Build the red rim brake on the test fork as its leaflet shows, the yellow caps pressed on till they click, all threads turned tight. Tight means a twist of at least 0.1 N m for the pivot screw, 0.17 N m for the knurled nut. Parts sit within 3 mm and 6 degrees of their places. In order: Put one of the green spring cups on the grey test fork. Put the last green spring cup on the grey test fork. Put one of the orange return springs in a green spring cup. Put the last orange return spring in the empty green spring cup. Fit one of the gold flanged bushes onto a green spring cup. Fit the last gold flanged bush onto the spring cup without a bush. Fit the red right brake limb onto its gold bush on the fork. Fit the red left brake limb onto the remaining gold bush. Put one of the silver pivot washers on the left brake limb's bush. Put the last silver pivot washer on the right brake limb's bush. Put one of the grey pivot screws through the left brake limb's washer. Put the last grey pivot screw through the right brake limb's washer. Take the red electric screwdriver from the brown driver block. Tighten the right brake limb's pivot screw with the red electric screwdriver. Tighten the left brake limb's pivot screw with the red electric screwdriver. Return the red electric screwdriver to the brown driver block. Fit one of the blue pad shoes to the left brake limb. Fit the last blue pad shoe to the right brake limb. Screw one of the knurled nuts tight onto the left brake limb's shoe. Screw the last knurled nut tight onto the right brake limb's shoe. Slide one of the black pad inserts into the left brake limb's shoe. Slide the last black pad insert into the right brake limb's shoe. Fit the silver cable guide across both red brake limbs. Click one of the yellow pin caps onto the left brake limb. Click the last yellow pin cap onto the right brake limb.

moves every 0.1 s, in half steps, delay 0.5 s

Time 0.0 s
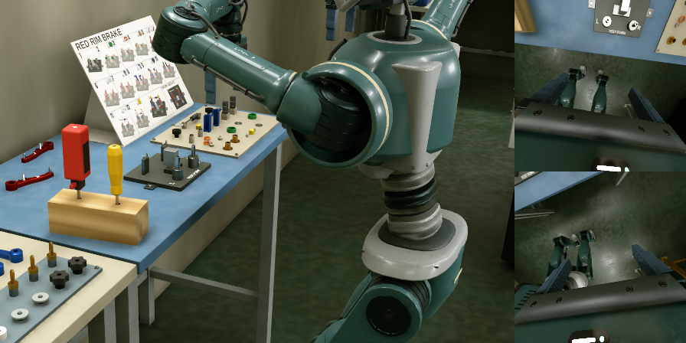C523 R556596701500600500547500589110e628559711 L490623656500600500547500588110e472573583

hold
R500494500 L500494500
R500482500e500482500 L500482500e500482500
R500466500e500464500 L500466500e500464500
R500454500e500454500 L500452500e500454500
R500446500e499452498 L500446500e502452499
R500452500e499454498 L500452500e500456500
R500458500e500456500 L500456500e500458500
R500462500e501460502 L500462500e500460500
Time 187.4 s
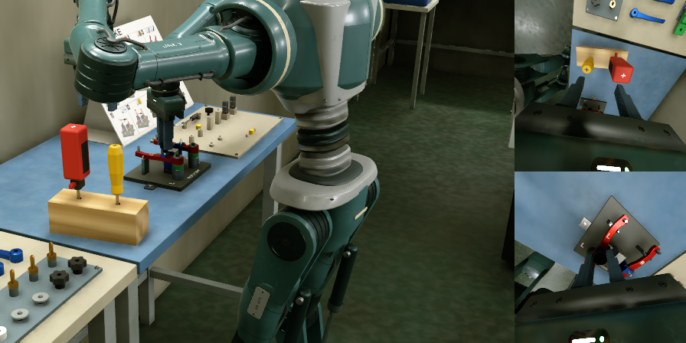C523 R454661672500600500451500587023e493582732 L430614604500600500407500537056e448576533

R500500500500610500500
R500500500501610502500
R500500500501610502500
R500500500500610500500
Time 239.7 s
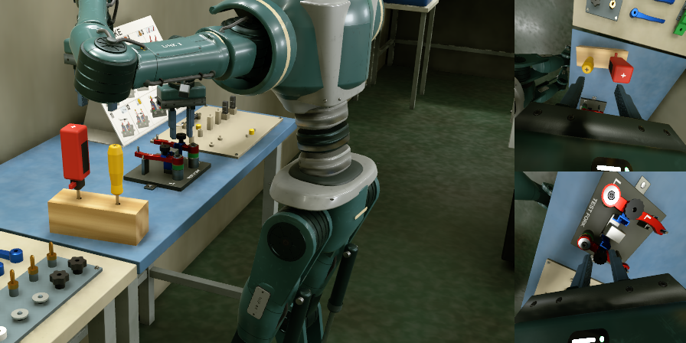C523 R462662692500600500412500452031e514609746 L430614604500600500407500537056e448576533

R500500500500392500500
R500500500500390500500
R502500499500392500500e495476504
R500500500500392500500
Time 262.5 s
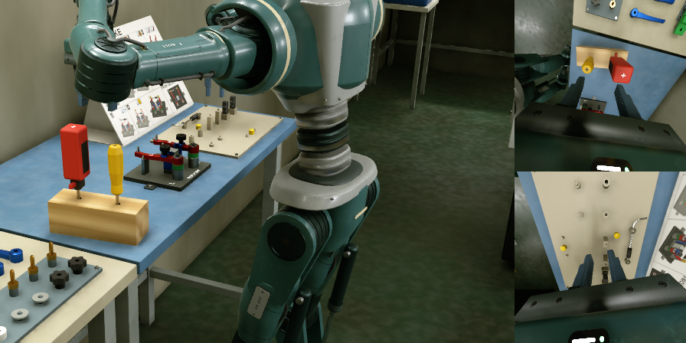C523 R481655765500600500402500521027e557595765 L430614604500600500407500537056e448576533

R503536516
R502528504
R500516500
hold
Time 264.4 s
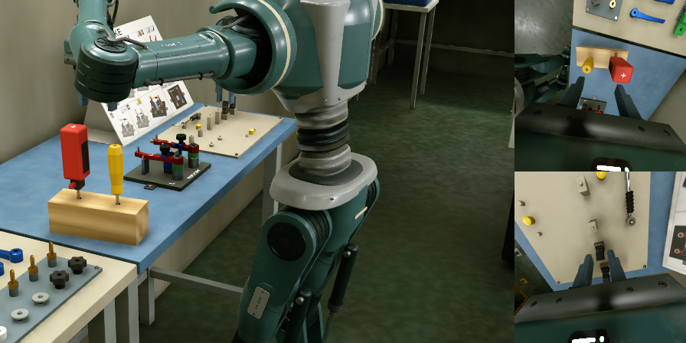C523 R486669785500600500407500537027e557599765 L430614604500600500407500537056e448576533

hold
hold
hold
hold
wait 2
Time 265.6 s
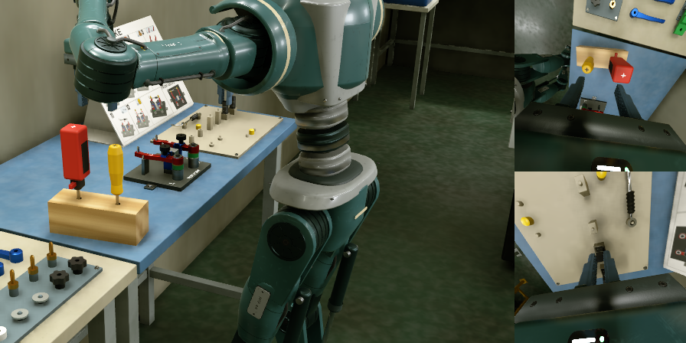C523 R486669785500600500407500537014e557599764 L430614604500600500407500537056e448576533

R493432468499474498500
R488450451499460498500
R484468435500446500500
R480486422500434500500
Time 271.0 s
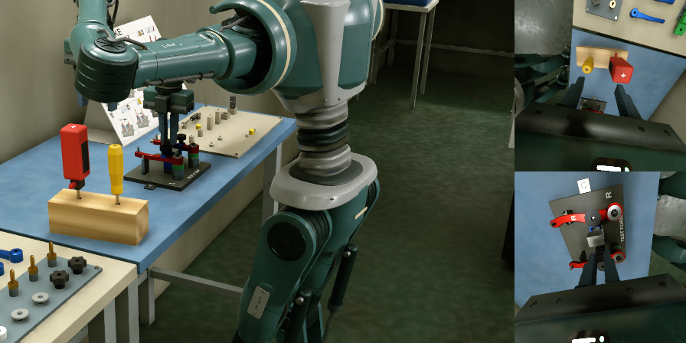C523 R456661677500600500594500467014e501603737 L430614604500600500407500537056e448576533

R500510500
hold
hold
R500500500500500500510
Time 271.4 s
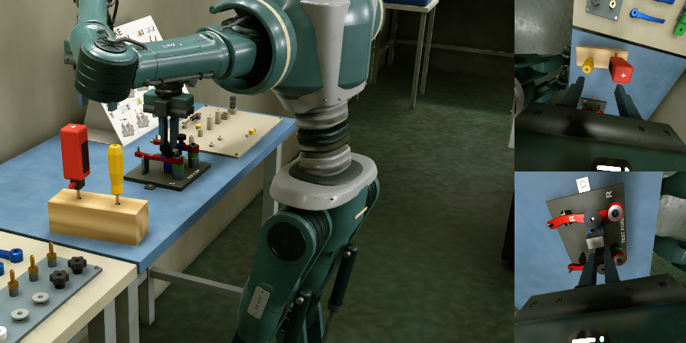C523 R456663677500600500594500467014e501604737 L430614604500600500407500537056e448576533

R500500500500500500509
hold
hold
hold
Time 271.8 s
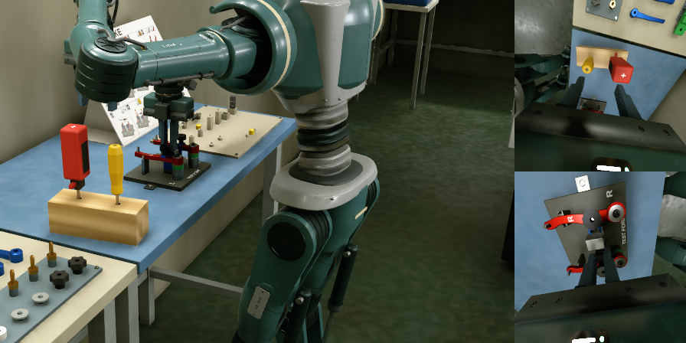C523 R456665677500600500595500467014e501605736 L430614604500600500407500537056e448576533

R500488500
R500470500
R501460508
R506462519500500500504
R510474535
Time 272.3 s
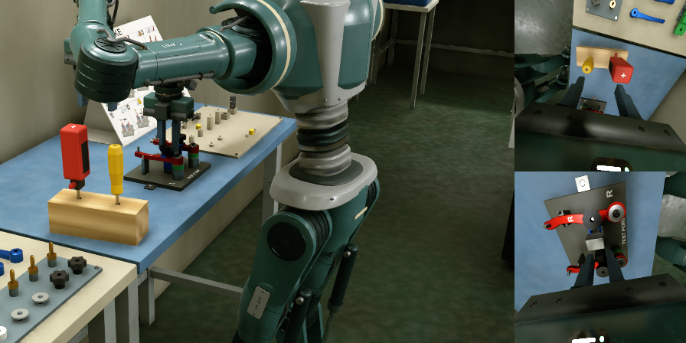C523 R456665677500600500595500467023e501605736 L430614604500600500407500537056e448576533

R514488548
R520498568
R523500586
R526500598500502500500
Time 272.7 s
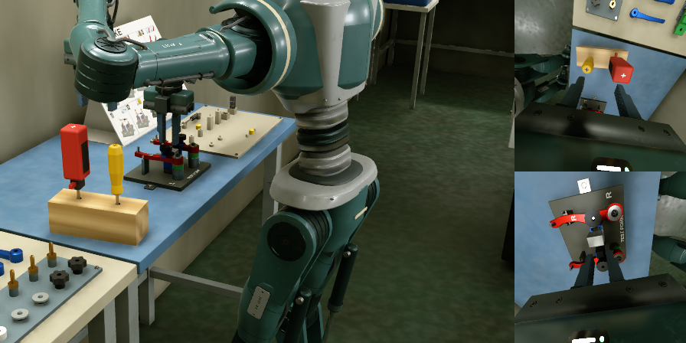C523 R456659677500600500594500467023e501602738 L430614604500600500407500537056e448576533

R528500603
R531500604
R530500602
R530502602502502499500
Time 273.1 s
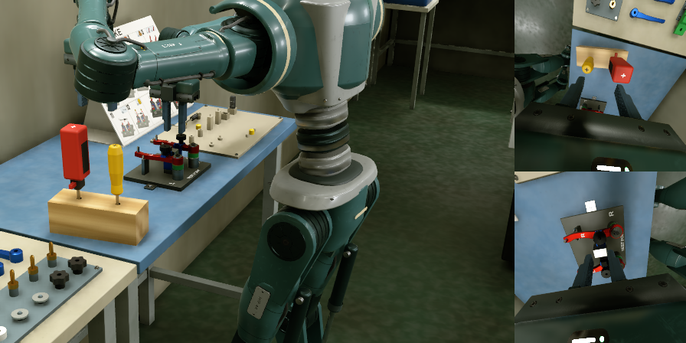C523 R460656690500600500594500467027e511599748 L430614604500600500407500537056e448576533

R528502603
R529500605
R528500603
R530500602500502500500
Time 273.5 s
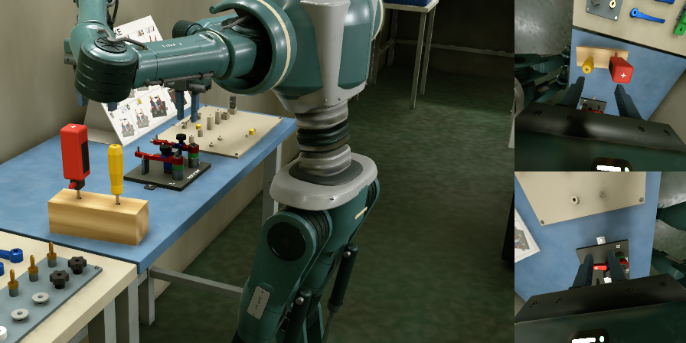C523 R466656712500600499594500466027e528596759 L430614604500600500407500537056e448576533

R529500605
R528500603e547480508
R528500603
R528500603
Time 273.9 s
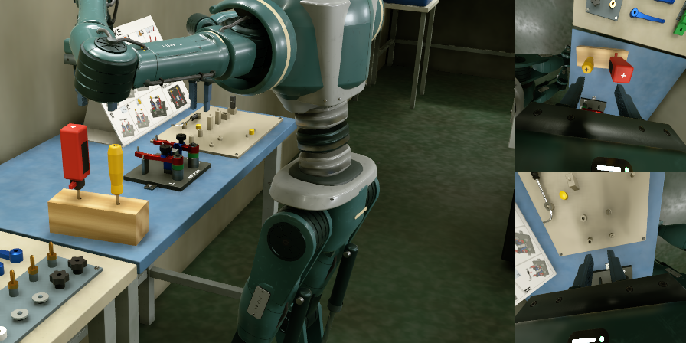C523 R472656732500600500594500466027e540594763 L430614604500600500407500537056e448576533

R530500602500502500500
R529500605
R528500603
R527500595503502501500
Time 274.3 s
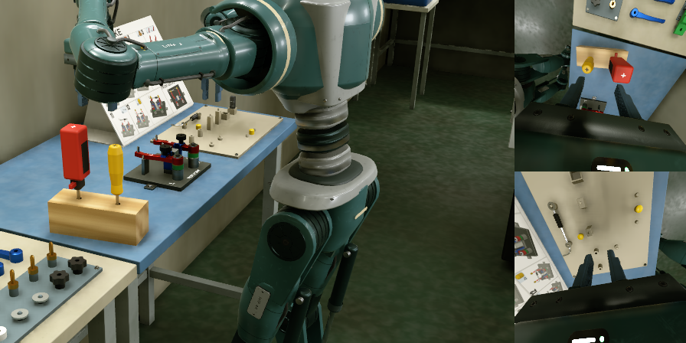C523 R479656754500600500594500465027e552591766 L430614604500600500407500537056e448576533

R523502579
R517512562
R511528547
R508536529
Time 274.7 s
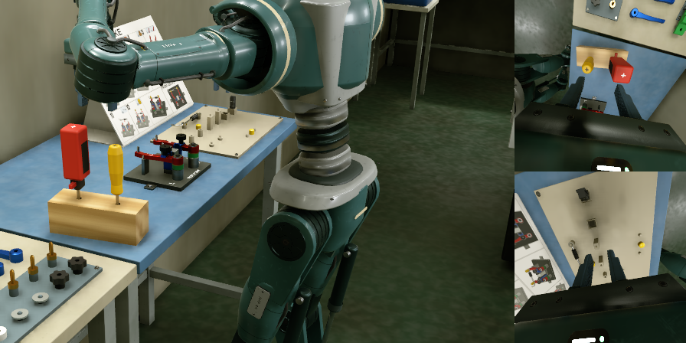C523 R485656776500600499593500464027e559589766 L430614604500600500407500537056e448576533

R504534514
R502524504
R500514500
hold
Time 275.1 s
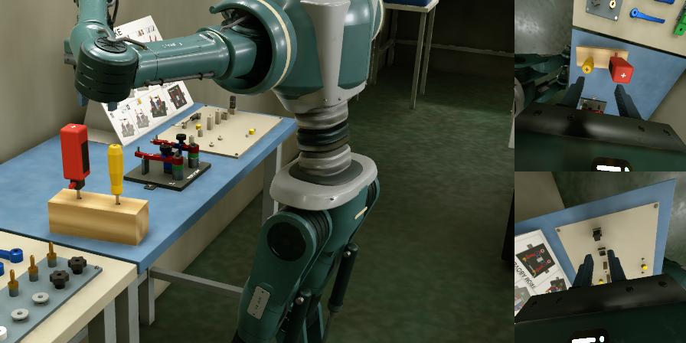C523 R491657794499600500593501463027e560589766 L430614604500600500407500537056e448576533

hold
hold
hold
hold
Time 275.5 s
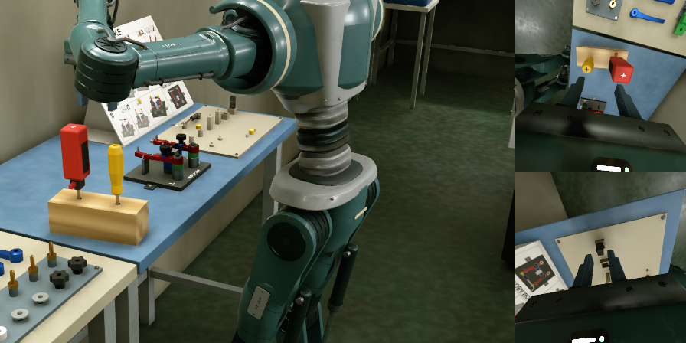C523 R492664798500600500593500464027e558592766 L430614604500600500407500537056e448576533

R501510502
R501522502498502501500
R500524500
R500518500
R501510502
hold
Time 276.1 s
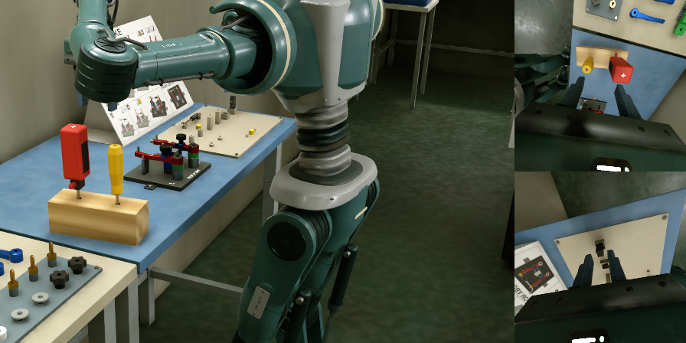C523 R492664798500600501593501463027e558592766 L430614604500600500407500537056e448576533

hold
R500500500500500500473
hold
hold
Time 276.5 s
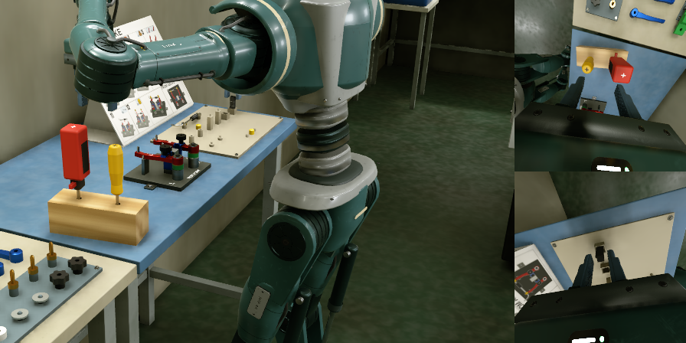C523 R492669798499600500593500463027e557594766 L430614604500600500407500537056e448576533

hold
hold
hold
R500476500
R499452498
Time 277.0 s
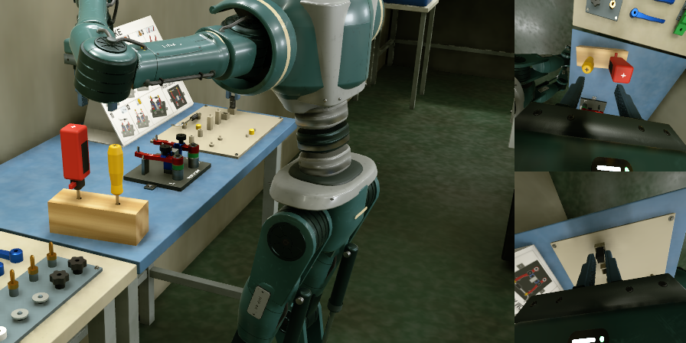C523 R492669798499600500593501463015e557594766 L430614604500600500407500537056e448576533

R499430498
R499420492
R495422478499500498500
R491432463
R486452445
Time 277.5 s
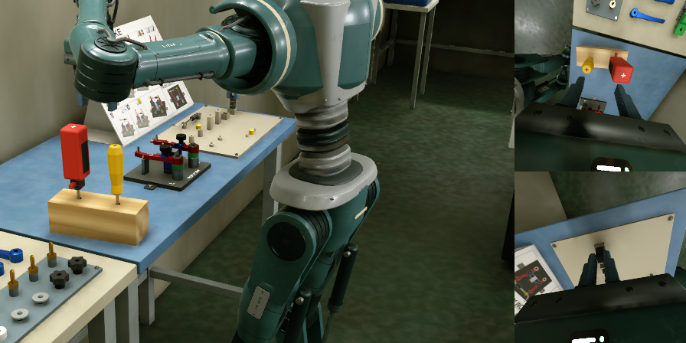C523 R492667798499600500593501463014e557593766 L430614604500600500407500537056e448576533

R481472430e501484502
R477488414
R475496409
R473500401
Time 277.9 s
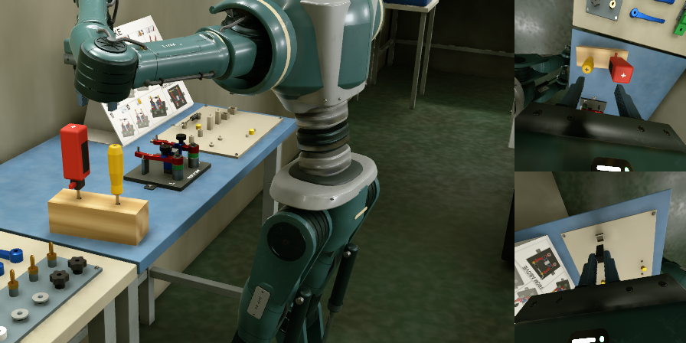C523 R491650795499600500593501463014e560587767 L430614604500600500407500537056e448576533

R472500397
R472500397
R471500395499498498500
R474502396
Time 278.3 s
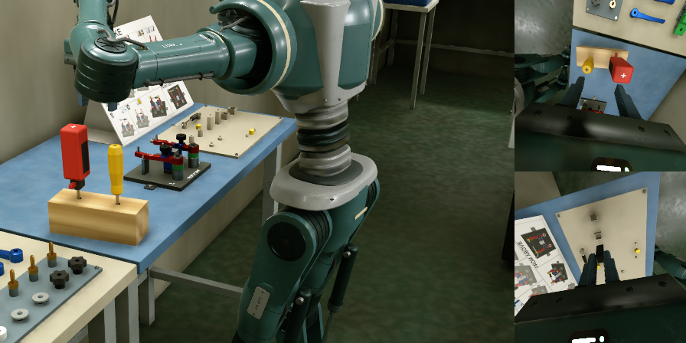C523 R486644779500600500593500463014e560585767 L430614604500600500407500537056e448576533

R473502394500500500500
R471500395
R472500397
R471500395e427504481
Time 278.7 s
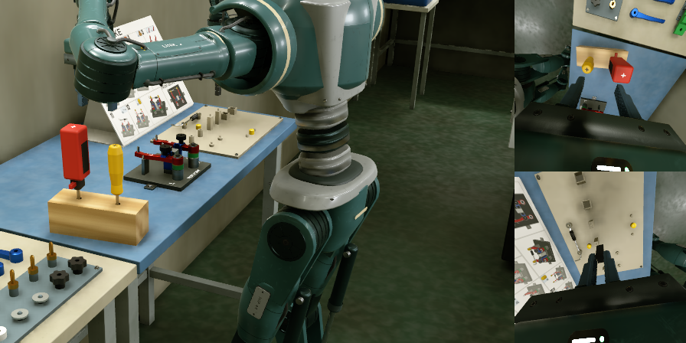C523 R481644760500600500593500462014e556586767 L430614604500600500407500537056e448576533

R472500397
R472498397
R471500395
R472500397
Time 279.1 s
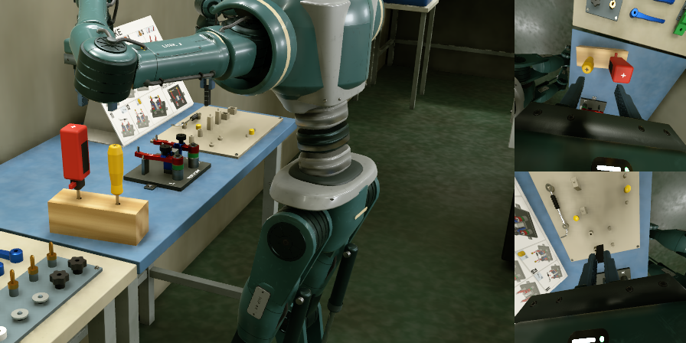C523 R474644737500600500593500463014e544589765 L430614604500600500407500537056e448576533

R472500399
R478500416
R481504434
R487514453
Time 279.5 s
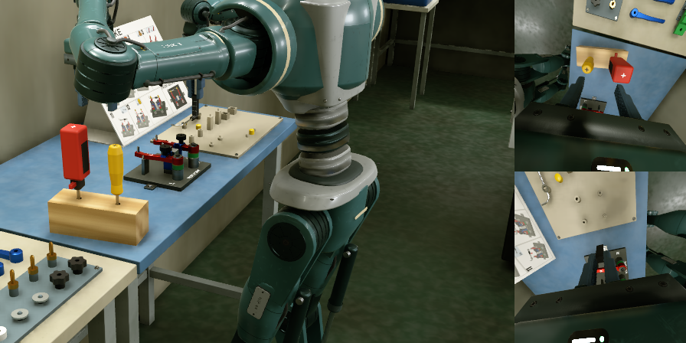C523 R468644715500600500593500463014e528590760 L430614604500600500407500537056e448576533

R491526469
R496530484
R498528496
R500518500
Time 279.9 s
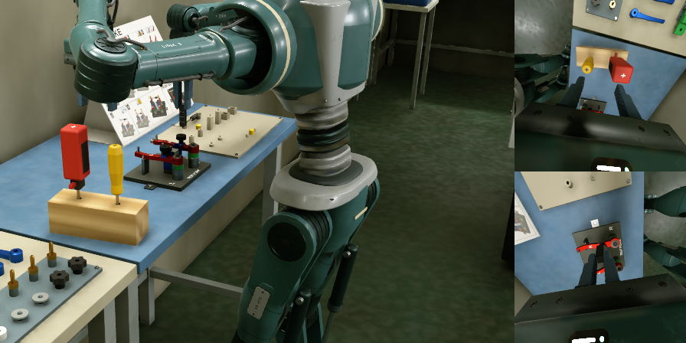C523 R462644692500600500593500463014e509592748 L430614604500600500407500537056e448576533

R500510500
hold
hold
hold
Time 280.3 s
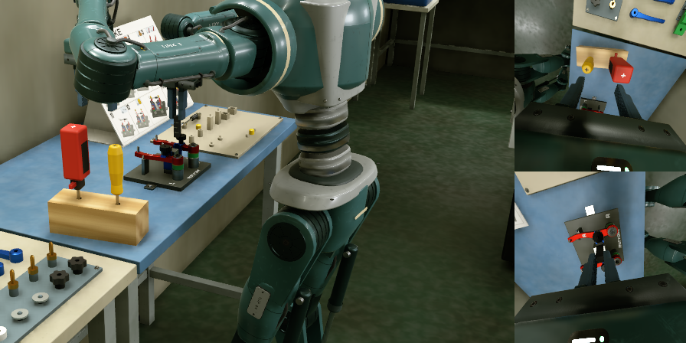C523 R460649686500600500593500463014e506595745 L430614604500600500407500537056e448576533

hold
hold
R499500503
R499502503
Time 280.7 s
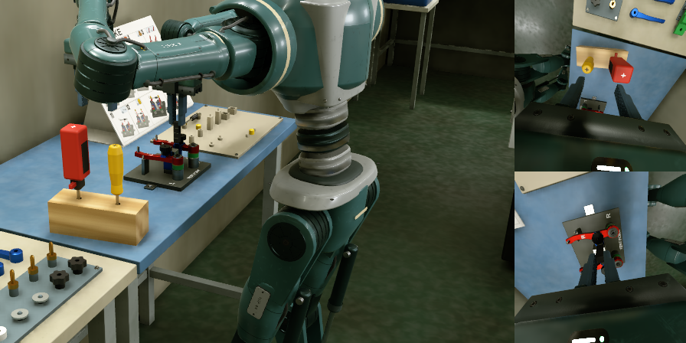C523 R460651686500600500593500463014e506596745 L430614604500600500407500537056e448576533

R499506503500502500500
R500510500
R500512500
R500512500
R500512500
R500512500
R500510500
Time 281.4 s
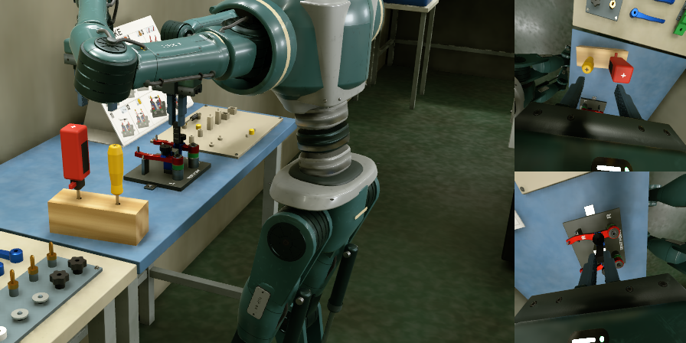C523 R460652687500600500593500462014e507596745 L430614604500600500407500537056e448576533

R500510500
R500512500
R500512500
R500510500
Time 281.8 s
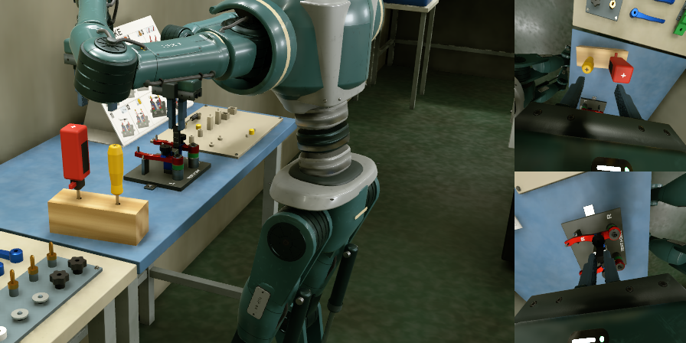C523 R460655687500600500593500462014e507597745 L430614604500600500407500537056e448576533

R500510500
R500512500
R500512500
R500512500
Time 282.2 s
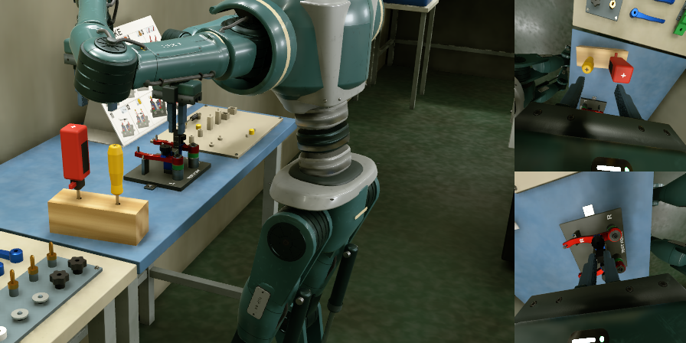C523 R460658687500600500593500462014e507599745 L430614604500600500407500537056e448576533

R500510500
R500510500
R500510500
R500512500
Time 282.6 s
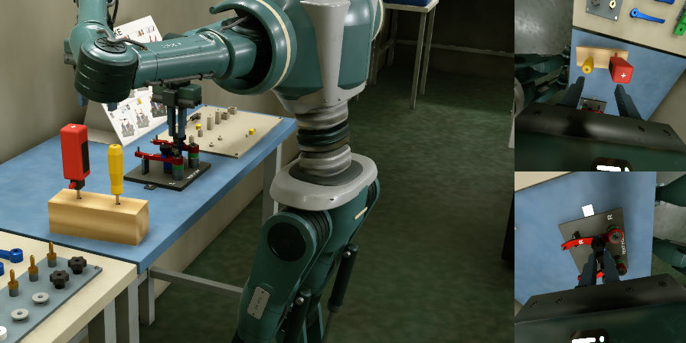C523 R460660687500600500593500462014e507600745 L430614604500600500407500537056e448576533

R500512500
R500508500
R500504500
hold
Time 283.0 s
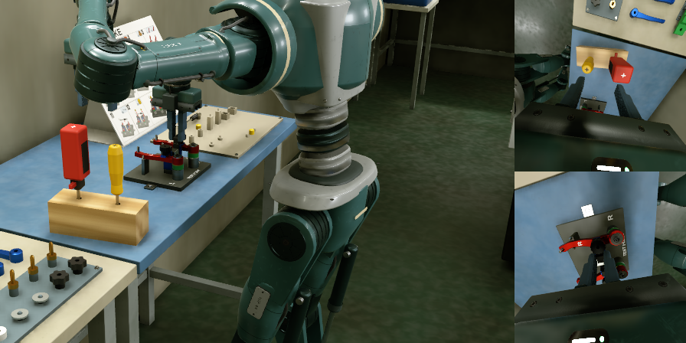C523 R460662687500600500593500462014e507601744 L430614604500600500407500537056e448576533

hold
hold
R500500500500500500510
R500500500500500500509
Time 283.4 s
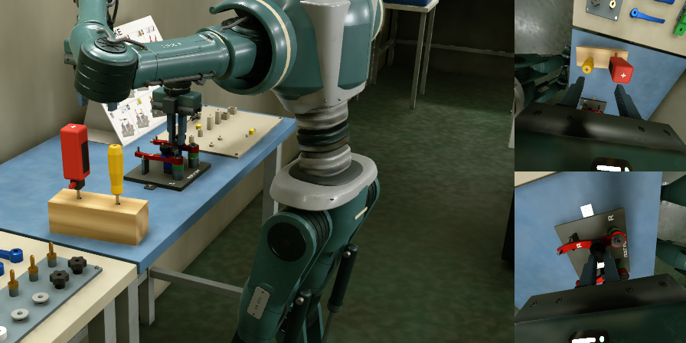C523 R460664687500600500593500462014e508602744 L430614604500600500407500537056e448576533

hold
hold
R500490500
R500470500
R501460508
